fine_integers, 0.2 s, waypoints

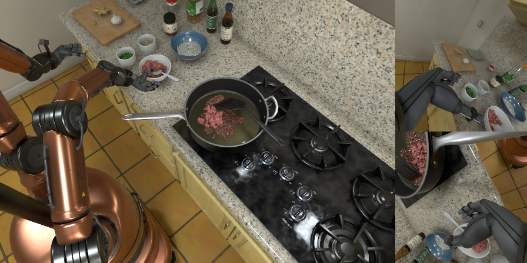R 535 244 160, 99 8 -14, -12 -22 -97, 54, tips 12 6 104, 18 73 106, 3 73 105, -11 73 102. L 369 510 211, 92 -26 -30, -17 -94 31, 81, tips 13 10 103, 18 -89 104, 3 -89 105, -11 -90 102. Camera 214 -404 962, 31 38 -87, 76 -65 -1
53546,24437,15953,-15118,11208,-12261,5386,1236,623,10440,1769,7272,10551,346,7267,10531,-1084,7332,10187,36861,51009,21139,22769,607,16030,8060,1260,1027,10332,1775,-8898,10428,334,-8947,10526,-1057,-9014,10208

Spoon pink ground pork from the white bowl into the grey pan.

52580,24374,20111,-15125,11234,-12281,6513,1238,82,10438,1767,7785,10548,346,7866,10531,-1084,7932,10187,36861,50988,21147,22774,610,16030,8060,1259,1026,10333,1776,-8897,10428,334,-8946,10527,-1058,-9014,10208
